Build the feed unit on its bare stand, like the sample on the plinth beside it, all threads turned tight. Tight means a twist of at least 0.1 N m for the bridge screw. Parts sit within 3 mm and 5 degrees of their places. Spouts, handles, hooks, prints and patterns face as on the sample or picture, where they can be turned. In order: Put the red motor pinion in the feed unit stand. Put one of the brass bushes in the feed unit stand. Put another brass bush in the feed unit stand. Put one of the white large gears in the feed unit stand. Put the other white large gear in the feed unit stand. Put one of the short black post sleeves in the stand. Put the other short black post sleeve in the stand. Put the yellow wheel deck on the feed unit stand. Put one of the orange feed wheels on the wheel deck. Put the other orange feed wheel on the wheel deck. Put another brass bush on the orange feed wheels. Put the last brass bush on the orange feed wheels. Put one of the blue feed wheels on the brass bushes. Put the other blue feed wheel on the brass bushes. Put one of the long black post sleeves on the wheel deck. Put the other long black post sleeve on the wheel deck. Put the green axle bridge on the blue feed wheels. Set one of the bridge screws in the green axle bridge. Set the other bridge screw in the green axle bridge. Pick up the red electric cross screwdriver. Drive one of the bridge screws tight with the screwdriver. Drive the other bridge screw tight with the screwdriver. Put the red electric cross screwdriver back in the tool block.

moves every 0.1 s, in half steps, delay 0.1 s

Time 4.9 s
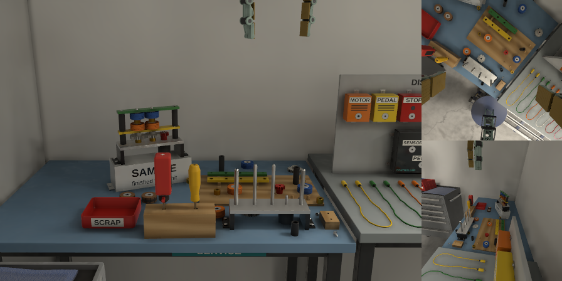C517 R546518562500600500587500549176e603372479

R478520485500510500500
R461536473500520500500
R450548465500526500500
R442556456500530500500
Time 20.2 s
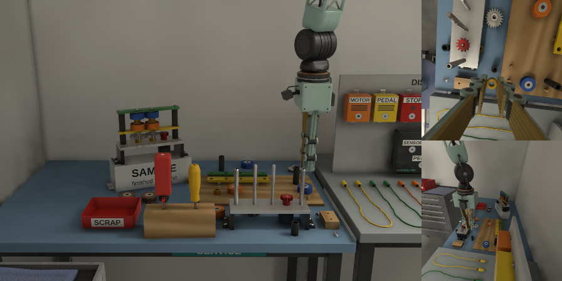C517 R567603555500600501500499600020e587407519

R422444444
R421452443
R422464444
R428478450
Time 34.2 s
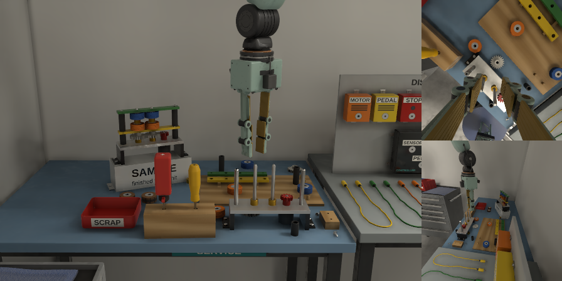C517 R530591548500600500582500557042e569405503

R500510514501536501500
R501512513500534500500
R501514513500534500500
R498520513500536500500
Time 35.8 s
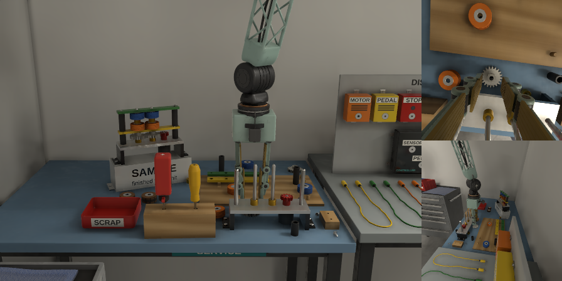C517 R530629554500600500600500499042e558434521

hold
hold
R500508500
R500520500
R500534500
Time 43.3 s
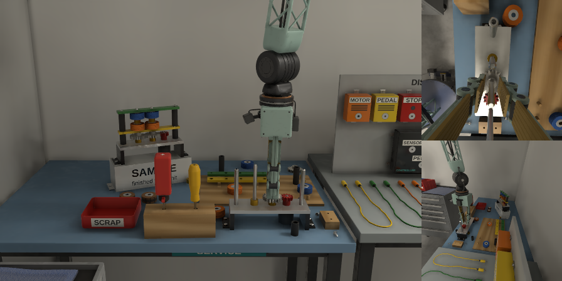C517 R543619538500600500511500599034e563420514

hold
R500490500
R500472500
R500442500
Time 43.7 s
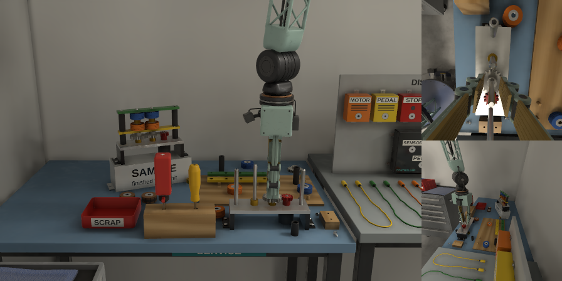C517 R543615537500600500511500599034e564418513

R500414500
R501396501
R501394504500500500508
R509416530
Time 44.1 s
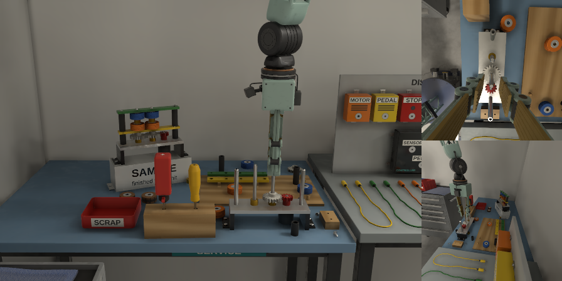C517 R543596538499600501511499599034e573402503

R522450567499498499500
R531486594
R535508604497498500500
R534520603500496500500
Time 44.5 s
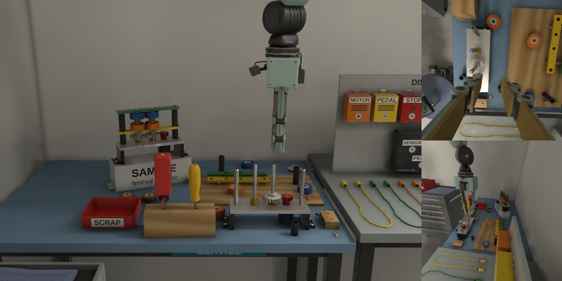C517 R549590555499600499510501600042e582402509

R534528603501496499500
R534534600
R533536601504498499500
R533538601506496500500
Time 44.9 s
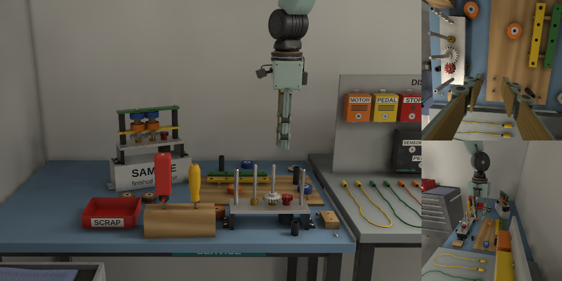C517 R556596577500600498507502600042e587412523

R534540600
R534542600503498500500
R533544599503496500500
R533544599
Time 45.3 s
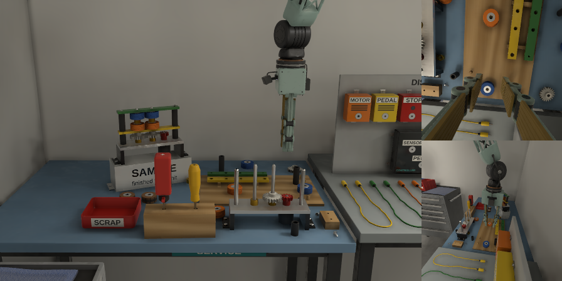C517 R563604598500600497505503600042e593425536

R533544596506498500500
R533548596506498500500
R531550597506496500500
R531548597
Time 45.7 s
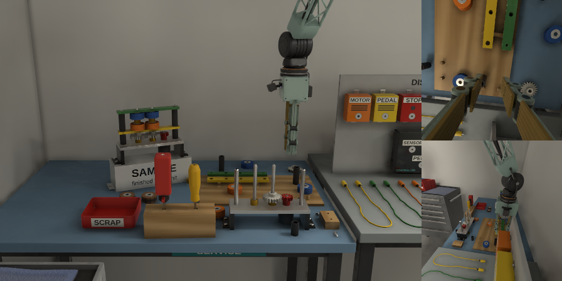C517 R569614619500600497502503600042e598441548

R531550594506498500500
R530550590506498500500
R527548584
R522540567506498500500
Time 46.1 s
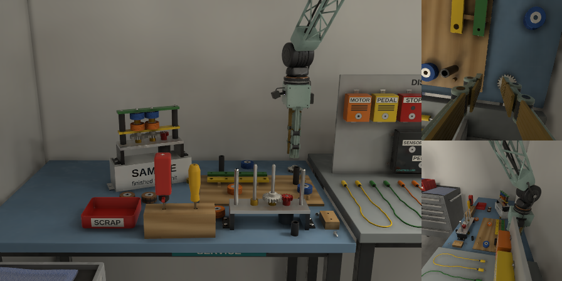C517 R576624638500600497501503600042e603459558

R514532544
R508518523
R504508510
R501504501506500500500
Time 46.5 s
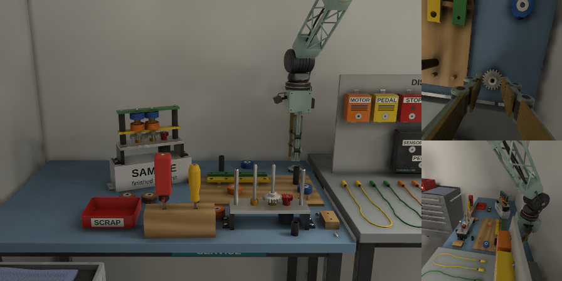C517 R578628644500600498500502600042e604466561

hold
hold
hold
R500510500
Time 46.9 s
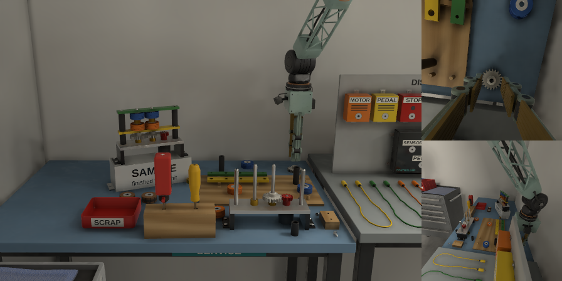C517 R578628644500600500500500600042e604465560

R500522500
R501534501
R501538501
R501532501
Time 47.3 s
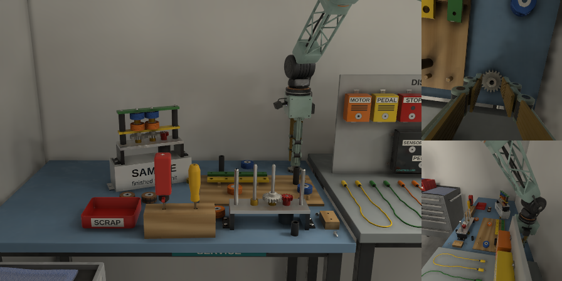C517 R578634644500600500500500600042e604470562

R500524500
R500512500
hold
hold
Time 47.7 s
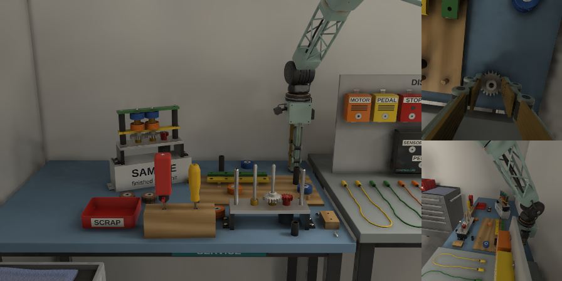C517 R578638644500600500500500600042e604472562

hold
R500500500500500500469
hold
hold
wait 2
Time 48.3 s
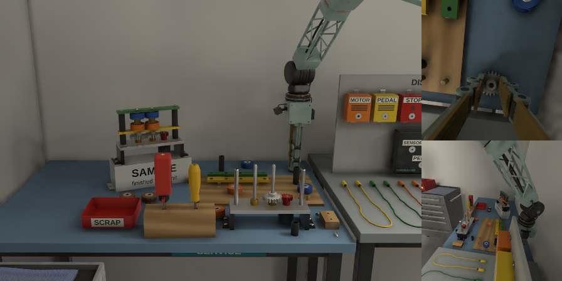C517 R578638644500600500500500600021e604472562

hold
hold
hold
R500480500
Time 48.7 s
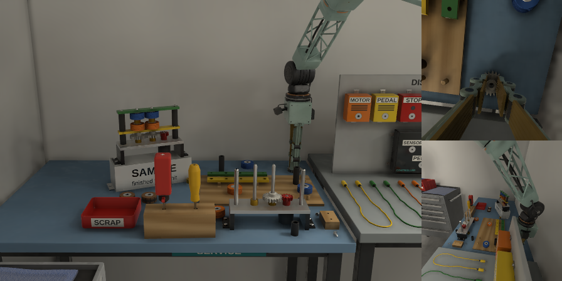C517 R578638644500600500500500600020e604472562

R499458496
R492432480
R481422463
R472422441499502499500
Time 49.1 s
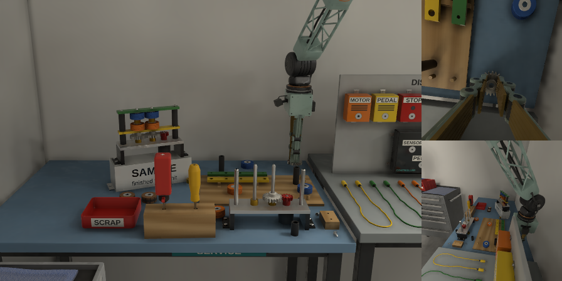C517 R576625640499600501500499600020e603459558

R465434425
R461446415496504498500
R460450411
R456454410494504500500
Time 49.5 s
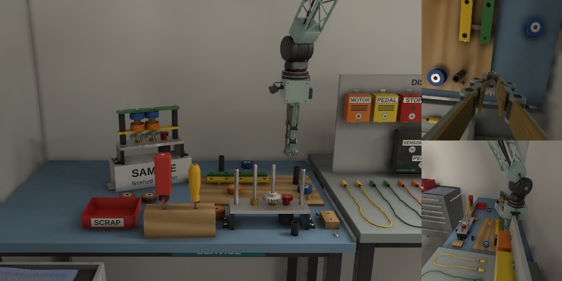C517 R568612623499600503503498600020e598440547

R457458408
R457460408494502500500
R456462407494504500500
R456466407
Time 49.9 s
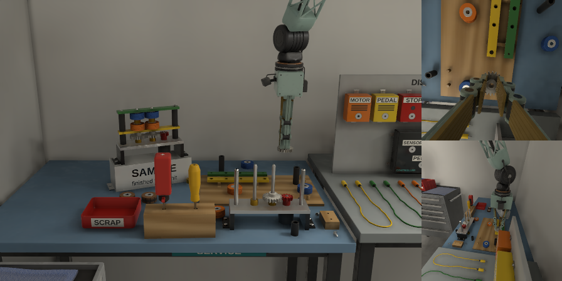C517 R559603603499600502506498600020e591426536

R456468407496504498500
R456470404
R456470404494504500500
R456472404
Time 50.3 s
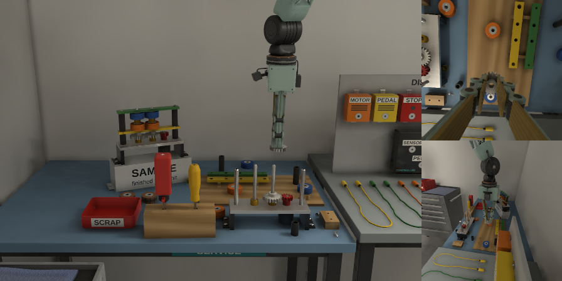C517 R550597583500600502509498600020e584415524

R456474404494504500500
R453476404
R455480403497504500500
R455482403
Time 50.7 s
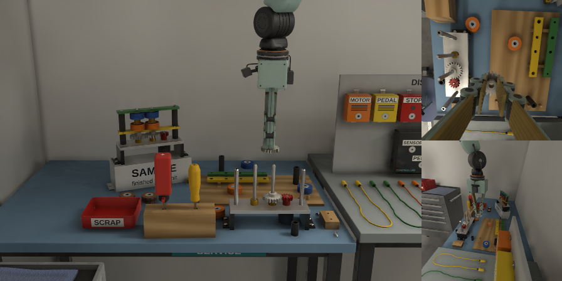C517 R541591562500600502512498599020e577406511

R453484401496502501500
R456490407494504500500
R461498418
R470508443497502500500
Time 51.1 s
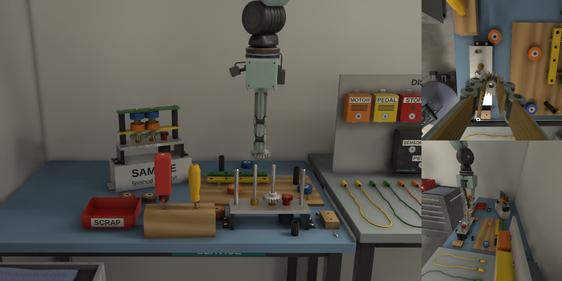C517 R532589542500600501514499599020e570401499

R484512466
R492510486
R497504497
hold
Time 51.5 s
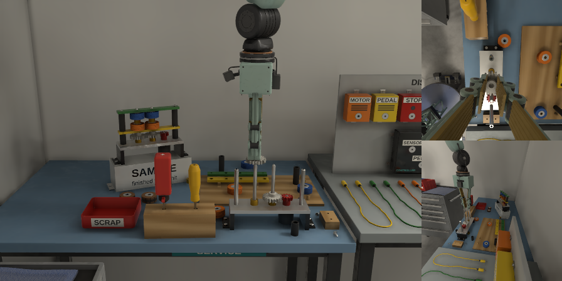C517 R529591538500600500514500599020e568402498

R501500501499500501500
R500500500
hold
hold
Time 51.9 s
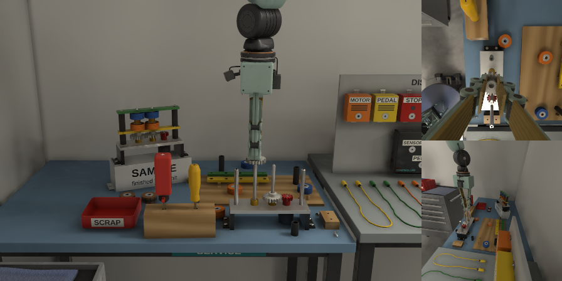C517 R529591538500600500514500599020e568402498

R500506500
R497514500501498499500
R497520500
R500524500
R503538500
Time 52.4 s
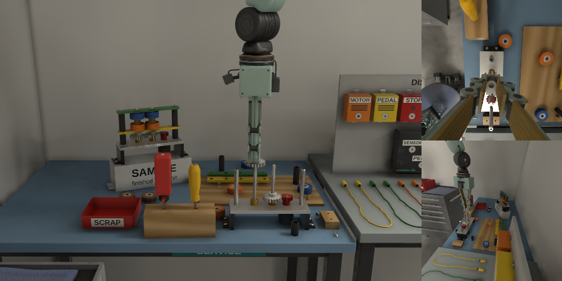C517 R529594538501600500514500599020e566404499

R500556500
R499570501
R500576500
R500568500
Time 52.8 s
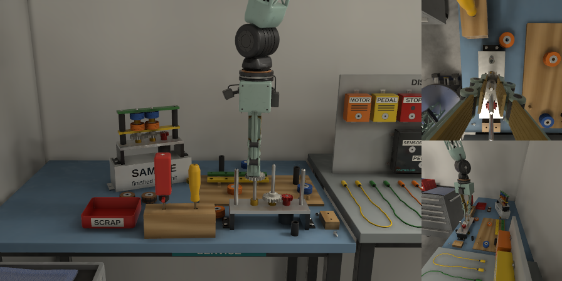C517 R529607538501600500513500599020e560415506

R500552500
R500532500
R500522500
R500516500
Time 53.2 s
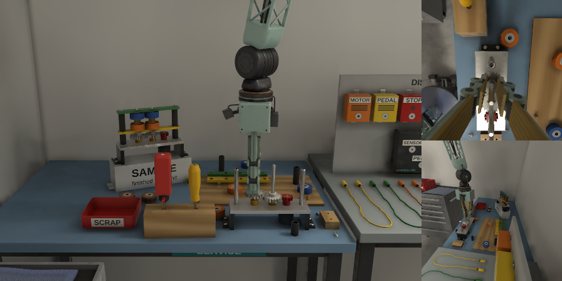C517 R529617538500600500513500599020e557422509

R500512500
hold
hold
R500504500500500500513
hold
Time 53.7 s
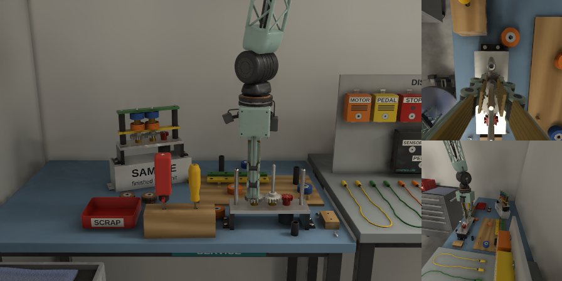C517 R529619538500600500513500599020e556423509

hold
hold
hold
hold
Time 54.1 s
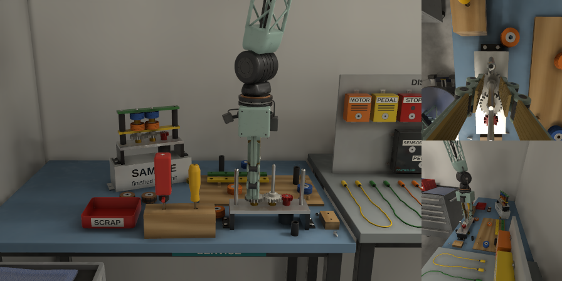C517 R529619538500600500513500599033e556423510

R500500500
R500486500
R500464500
R501430499
